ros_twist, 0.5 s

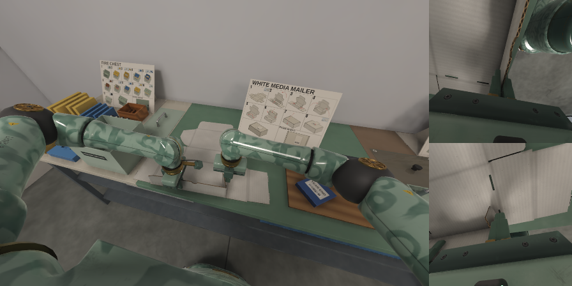R 432 42 908, 0 0 -100, 6 -100 0, 0. L 367 223 894, 0 0 -100, -100 -5 0, 3. Base. Head 14 46. Camera 129 20 1421, 68 17 -72, 25 -97 0

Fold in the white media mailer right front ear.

right_twist: {linear: {x: -0.063, y: 0.076, z: 0.001}, angular: {x: 0.00, y: 0.00, z: 0.00}}
right_gripper: {position: 0.000}
left_twist: {linear: {x: 0.000, y: 0.000, z: 0.000}, angular: {x: 0.00, y: 0.00, z: 0.00}}
left_gripper: {position: 0.000}
cmd_vel: {linear: {x: 0.000, y: 0.000}, angular: {z: 0.000}}
head: {pan: 0.00, tilt: 0.00}
